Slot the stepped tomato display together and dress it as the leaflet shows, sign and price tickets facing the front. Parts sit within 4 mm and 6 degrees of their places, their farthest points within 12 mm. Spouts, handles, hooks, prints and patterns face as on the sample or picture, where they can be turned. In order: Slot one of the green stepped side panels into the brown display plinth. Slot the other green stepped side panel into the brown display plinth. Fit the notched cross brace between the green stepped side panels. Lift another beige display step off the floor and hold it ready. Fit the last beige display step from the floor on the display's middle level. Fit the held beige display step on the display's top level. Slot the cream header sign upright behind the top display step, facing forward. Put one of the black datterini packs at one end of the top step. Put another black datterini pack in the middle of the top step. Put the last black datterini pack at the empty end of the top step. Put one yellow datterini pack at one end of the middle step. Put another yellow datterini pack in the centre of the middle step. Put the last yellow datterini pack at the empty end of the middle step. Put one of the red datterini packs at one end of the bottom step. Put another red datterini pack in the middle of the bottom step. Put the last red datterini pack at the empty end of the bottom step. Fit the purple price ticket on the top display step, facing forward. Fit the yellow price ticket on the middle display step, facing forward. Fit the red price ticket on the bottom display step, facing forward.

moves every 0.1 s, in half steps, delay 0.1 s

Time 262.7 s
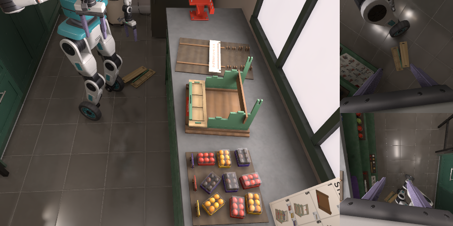C552 R418688512500600500401500511076e348629485 L428832708506600493429509569100e430694728

L449554523
L462538518
L481522512502500500500
L491510505
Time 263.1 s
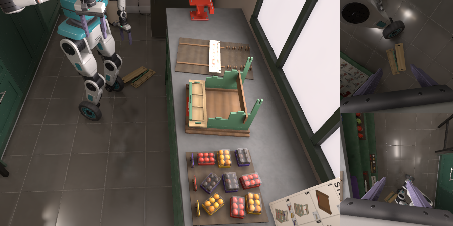C552 R417688512500600500401500511076e348629485 L417843713506600494429509570100e418702725

hold
hold
hold
hold
hold
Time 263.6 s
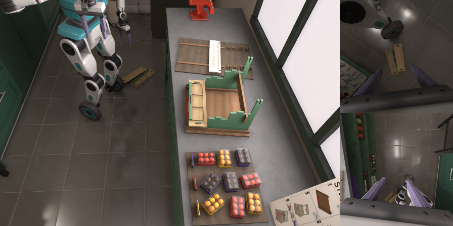C552 R418688512500600500401500511076e348629485 L417844713506600494429509570100e418702725

R500502500
R500506500e500506500 L500506500e506506499
R500514500e500514500 L500514500e506514499
R500520500e500522500 L500520500e502520500
R500526500e500528500 L500526500e500526502
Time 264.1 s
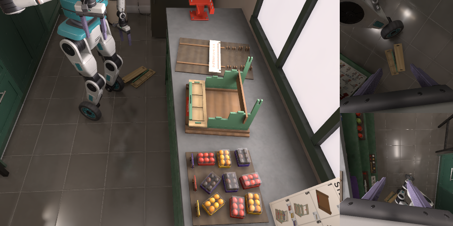C552 R418690512500600500401500511076e348632485 L417846713506600494429509570100e419705725

R500532500e500534500 L500532500e500532502
R500538500e500538500 L500538500e500538500
R500544500e500540500 L500544500e496544498
R500550500e500544500 L500550500e493550493
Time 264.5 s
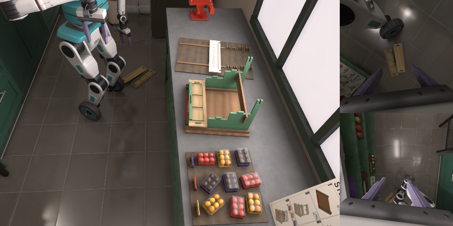C552 R418698512500600500401499511076e348641485 L417854713506600494429509570100e418713724

R500546500e500544500 L498548502e494546495
R500542500e500542500 L500542500e498542498
R500540500e500538500 L500540498e500540500
R500540500e500540500 L500540500e502540500
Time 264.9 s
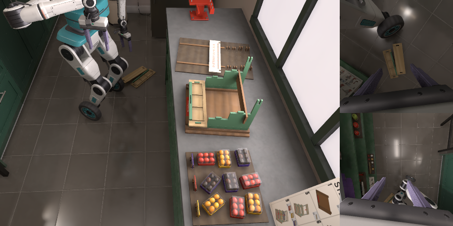C552 R418709512500600500401500511076e348650485 L417864713506600494429509570100e417723724

R500538500e500540500 L498540502e502540502
R500542500e500542500 L500542500e498542500
R500542500e500542500 L500540500e500540500
R500542500e500542500 L500542500e500540498
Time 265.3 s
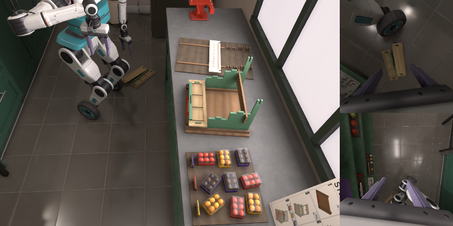C552 R418718512500600500401499511076e348659485 L417873713506600494429509570100e417733724

R500540500e500540500 L502540500e500540500
R500538500e500538500 L500538500e502538502
R500540500e500540500 L500540502e500540500
R500540500e500540500 L500540500e500540500
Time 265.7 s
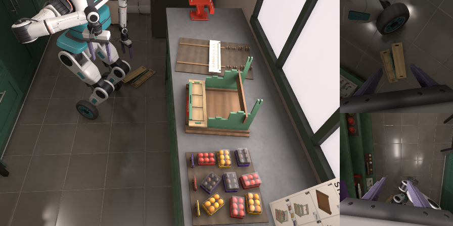C552 R418727512500600500401500511076e348668485 L417882713506600494429509570100e417742724

R500538500e500540500 L500538500e502538500
R500538500e500538500 L500538500e502538500
R500538500e500538500 L500538500e500538500
R500538500e500538500 L500538500e500538500
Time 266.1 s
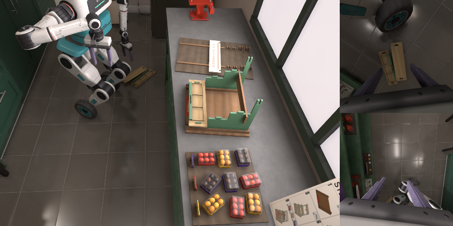C552 R418736512500600500401500511076e348677485 L417891713506600494429509570100e417750724

R500538500e500538500 L500538500e500538500
R500538500e500538500 L500538500e500538500
R500536500e500538500 L500538500e500538500
R500536500e500538500 L500538500e500538502
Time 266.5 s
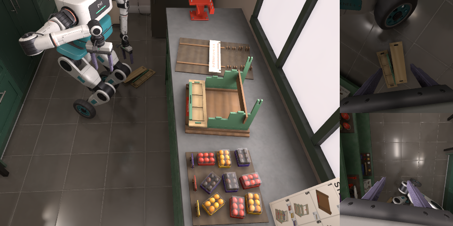C552 R418744512500600500401500511076e348685485 L417900713506600494429509570100e417759724

R500540500e500540500 L500540500e500540500
R500540500e500540500 L500538500e502538500
R500540500e500540500 L500540500e500540500
R500540500e500540500 L500540500e500540500
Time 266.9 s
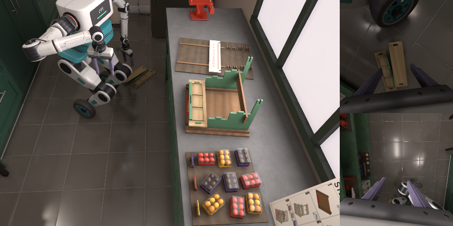C552 R418753512500600500401500511076e348694485 L417908713506600494429509570100e417768724

R500540500e500540500 L498540500e500540500
R500540500e500540500 L500540500e500540500
R500542500e500540500 L500542500e500540500
R500540500e500540500 L500540500e500540500
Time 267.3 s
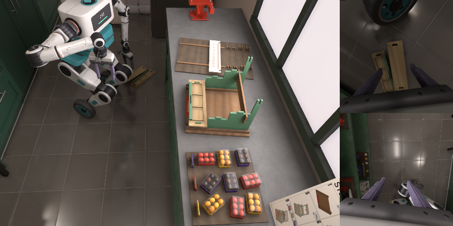C552 R418762512500600500401500511076e348703485 L417918713506600494429509570100e417777724

R500538502e500540500 L500540500e500540500
R500540500e500540500 L500540500e500540500
R500540500e500540500 L500538500e502538502
R500540500e500540500 L500538500e502538502
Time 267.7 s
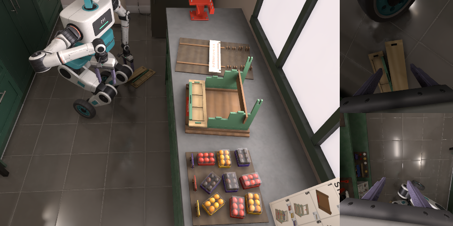C552 R418771512500600500401499511076e348712485 L417927713506600494429509570100e417786724

R500538500e500540500 L500538500e502538502
R500534500e500538500 L500534500e506534505
R500526500e500534500 L502526500e509528507
R500518500e500524500 L500520500e506520505
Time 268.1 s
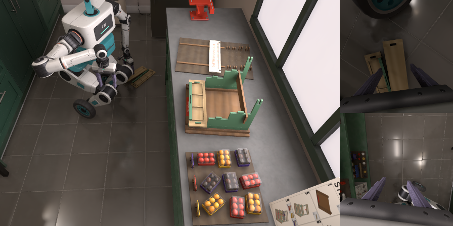C552 R418779512500600500401499511076e348721485 L417934713506600494429509570100e419793725

R500512500e500514500 L500514500e502514500
hold
R500504500
hold
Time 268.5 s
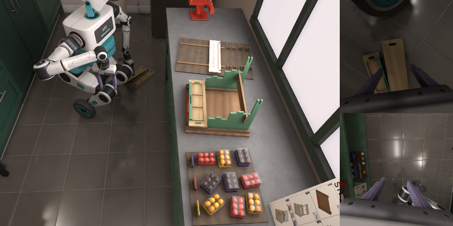C552 R418781512500600500401500511076e348722485 L417936713506600494429509570100e419795725

hold
hold
L496504496
L493510491
L487516487
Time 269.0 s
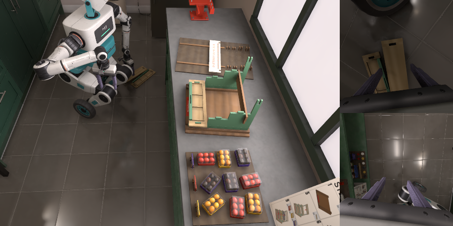C552 R418781512500600500401500511076e348723485 L416937712506600494429509570100e418796724

L486520484498502500500
L488524485
L489528487
L497530490
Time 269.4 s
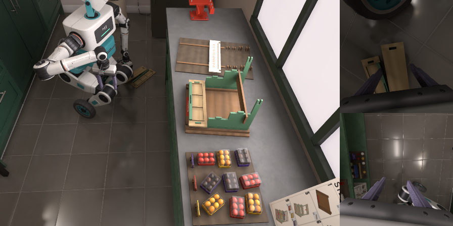C552 R418781512500600500401500511076e348723485 L414942709506600493430509570100e413801720

L503530494
L509528495498500498500
L502524498500500500500
L491518509
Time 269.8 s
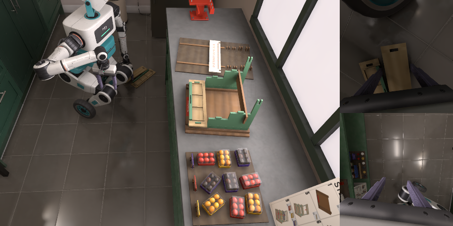C552 R418781512500600500401500511076e348723485 L414948707507599492429510570100e404807712

L500512502
hold
hold
hold
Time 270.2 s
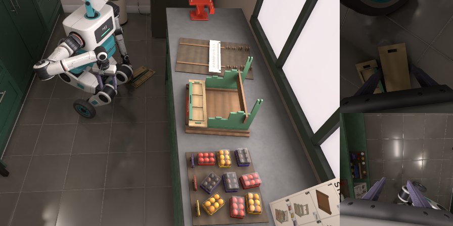C552 R418781512500600500401500511076e348723485 L414950708506600493430509570100e401808709

L500500500500498500460
L500500500500498500460
L500500500500500500460
hold
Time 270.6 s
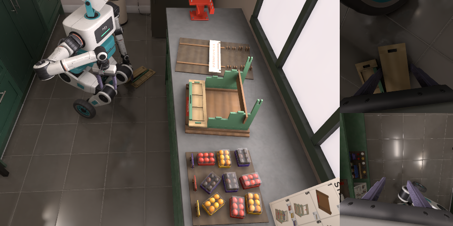C552 R418781512500600500401500511076e348723485 L414950708506600493429509570096e401808709

L500500500500500500460
L500500500500500500490
L500500500500500500490
L500500500500500500490
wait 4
L502496500
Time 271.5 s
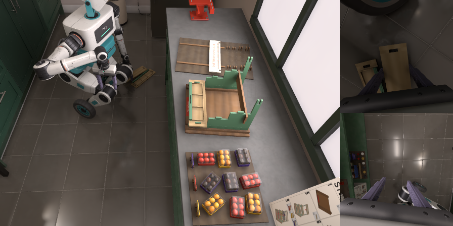C552 R418781512500600500401500511076e348723485 L414950708506600493429510570085e401808709

L504488498
L513482493500502498500
L504478498e555476534
L497474506
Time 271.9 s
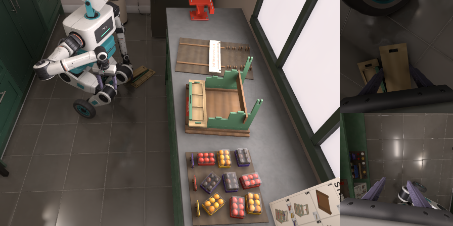C552 R418781512500600500401500511076e348723485 L415947707507599493430510570085e410805715

L499470506500500502500
L514454503498498502500
L526430501496498504500
L535414492487496507500
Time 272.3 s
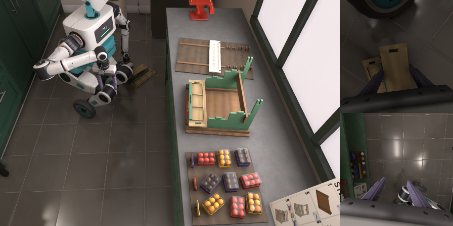C552 R418781512500600500401500511076e348723485 L417938708506599492429510569085e422795724

L541410478479494512500
L546414463470490515500
L549420455464488518500
L549418453462488518500
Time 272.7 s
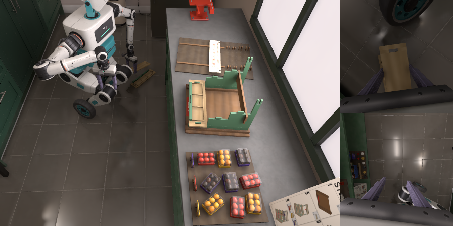C552 R418781512500600500401500511076e348723485 L426919703497597475423514562085e427779735

L554412449460486518500
L556410446458486520500
R500500500500500500460 L556408446458486520500
R504504504504500500460 L554410445460486520500
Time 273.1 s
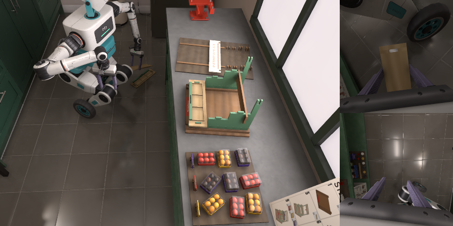C552 R418781512499600500401499511076e348723485 L438900691487583446415519549085e428771739

R507512511510500499460 L548410443462488518500
R514524524518500498500 L545412438464488516500
R522536537528500497460 L541412434468488517500
R529546547537500496500 L540414430470490515500
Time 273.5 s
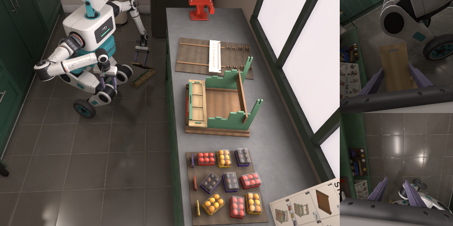C552 R420785516500599511401499510038e349725485 L449880678484562423408519535085e431769739

R532550554543500495500 L540414430472492513500
R536552556545498495500 L538414430472490513500
R536552554545498495500 L538414430472490513500
R536550554545500495500e528518497 L534420427474492513500
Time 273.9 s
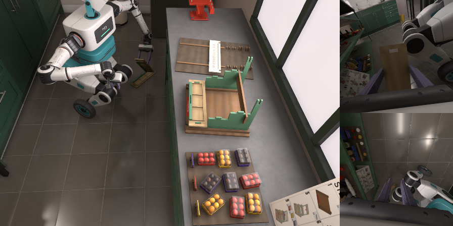C552 R427796528502591542400498509031e353730484 L457860662484543411404515524085e433767738

R536548554545500495500 L529426421477492512500
R536548554545500495500 L517436413481494508500
R534548554547500495500 L510444407485494506500
R534546554545500495500 L504450402487494507500
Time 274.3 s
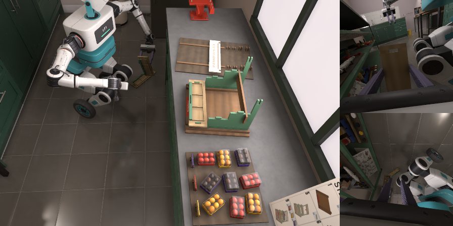C552 R435807540505571570400498508031e363737483 L463845644486527405402510517085e435769737

R535546552545500495500 L500452401487496505500
R535546552545500495500 L498452401489496505500
R535544550545500495500 L499454399489496505500
R535544548545500495500 L499454399489496505500
